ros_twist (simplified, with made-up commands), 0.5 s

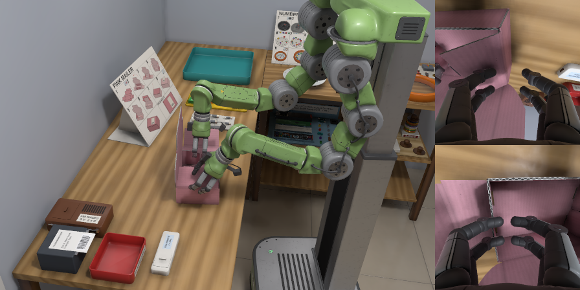R 480 -69 62, 4 20 -98, 2 98 20, 10, tips 18 -13 131, 18 13 131, -18 13 131, -18 -13 131. L 481 147 111, 52 -19 -83, 12 98 -15, 43, tips 18 32 147, 18 -27 145, -18 -32 147, -18 32 147. Base. Camera 454 1321 1070, -2 -82 -57, -100 1 3

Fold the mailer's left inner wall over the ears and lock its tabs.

right_twist: {linear: {x: 0.000, y: 0.000, z: 0.005}, angular: {x: 0.00, y: 0.00, z: 0.00}}
right_gripper: {position: 0.014}
right_thumb: {thumb_x: 0.000, thumb_y: -0.001, thumb_z: -0.002}
right_index: {index_x: 0.000, index_y: 0.000, index_z: 0.000}
right_middle: {middle_x: 0.000, middle_y: 0.000, middle_z: 0.000}
right_ring: {ring_x: 0.000, ring_y: 0.000, ring_z: -0.002}
left_twist: {linear: {x: -0.012, y: -0.021, z: -0.048}, angular: {x: 0.20, y: -0.66, z: 0.20}}
left_gripper: {position: 0.053}
left_thumb: {thumb_x: 0.000, thumb_y: 0.000, thumb_z: 0.000}
left_index: {index_x: 0.000, index_y: -0.010, index_z: 0.000}
left_middle: {middle_x: 0.000, middle_y: 0.000, middle_z: 0.000}
left_ring: {ring_x: 0.000, ring_y: 0.000, ring_z: 0.000}
cmd_vel: {linear: {x: 0.000, y: 0.000}, angular: {z: 0.000}}
